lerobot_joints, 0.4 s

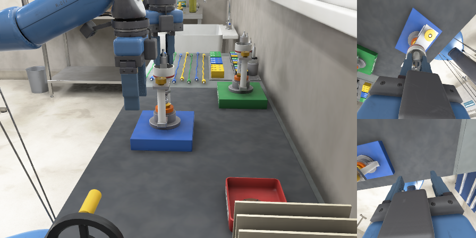R joints 2 26 89 0 -113 -1, 578 -232 1056, 1 0 -100, -1 -100 0, 72. L joints -22 39 69 0 -108 -47, 609 3 1077, 0 0 -100, -93 -36 0, 25. Torso joints 831. Base. Camera 705 -886 1288, -6 92 -39, 100 6 -1
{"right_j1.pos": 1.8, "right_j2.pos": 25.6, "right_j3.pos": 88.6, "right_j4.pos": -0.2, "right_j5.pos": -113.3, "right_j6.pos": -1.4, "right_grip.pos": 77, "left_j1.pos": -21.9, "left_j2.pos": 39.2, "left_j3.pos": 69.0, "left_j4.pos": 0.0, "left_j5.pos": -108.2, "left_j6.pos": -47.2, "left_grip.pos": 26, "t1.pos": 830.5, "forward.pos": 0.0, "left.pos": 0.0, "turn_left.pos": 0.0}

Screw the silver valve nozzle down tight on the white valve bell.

{"right_j1.pos": 1.8, "right_j2.pos": 25.7, "right_j3.pos": 88.4, "right_j4.pos": -0.2, "right_j5.pos": -113.3, "right_j6.pos": -1.4, "right_grip.pos": 77, "left_j1.pos": -21.9, "left_j2.pos": 39.2, "left_j3.pos": 68.7, "left_j4.pos": 0.0, "left_j5.pos": -108.0, "left_j6.pos": -101.8, "left_grip.pos": 17, "t1.pos": 830.4, "forward.pos": -0.1, "left.pos": -0.1, "turn_left.pos": 0.0}
